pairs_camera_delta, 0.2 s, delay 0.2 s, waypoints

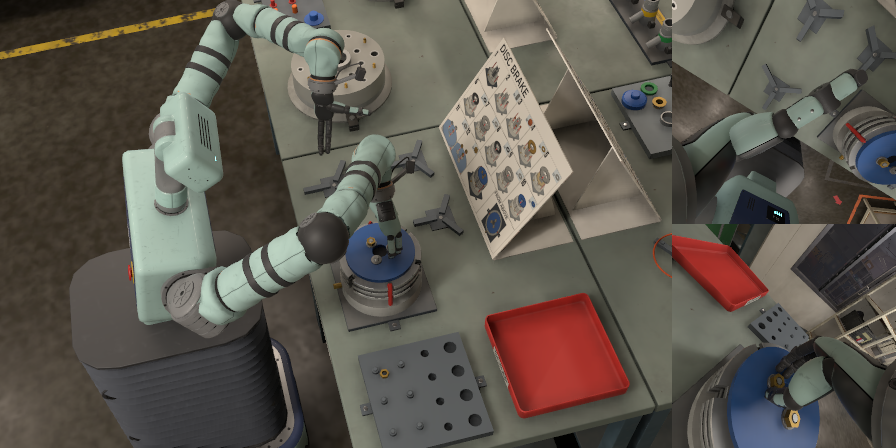R 119 42 1845, 7 59 80, 19 78 -59, 24, tips 13 21 104, 18 58 105, 4 58 105. L -19 -177 1915, 3 98 -21, 12 -21 -97, 71, tips 101 -4 42, 19 -89 104, 4 -85 108. Base. Camera 2545, -7 -59 -80

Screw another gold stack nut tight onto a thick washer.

R: position x=-1 y=-2 z=+0 rotation rx=-1.7 ry=-15.7 rz=-21.9 grip=+1 thumb thumb_x=+0 thumb_y=+0 thumb_z=+0 index index_x=+1 index_y=+1 index_z=+0 middle middle_x=+0 middle_y=+1 middle_z=+0 | L: position x=+0 y=+0 z=+0 rotation rx=+0.1 ry=+0.0 rz=+0.0 grip=+1 thumb thumb_x=+0 thumb_y=+0 thumb_z=+0 index index_x=+0 index_y=-1 index_z=+0 middle middle_x=+0 middle_y=-1 middle_z=-1 | base forward=-1 left=+0 turn_left=+0.0
